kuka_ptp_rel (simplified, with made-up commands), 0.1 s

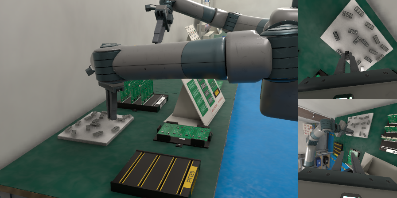R joints 90 52 -70 84 -51 89 29, 622 -244 337, -11 70 -70, 11 -70 -71, 30. L joints 83 10 -90 69 -96 86 -58, 698 3 67, 0 -1 -100, 89 -46 1, 15. Torso joints 669. Base. Camera 27 980 516, 44 -85 -30, -89 -46 1

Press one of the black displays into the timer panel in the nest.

L: PTP_REL {A1 -0.36, A2 0.64, A3 0.06, A4 5.55, A5 -0.52, A6 0.25, A7 9.65}
L: GRIP(0.1)
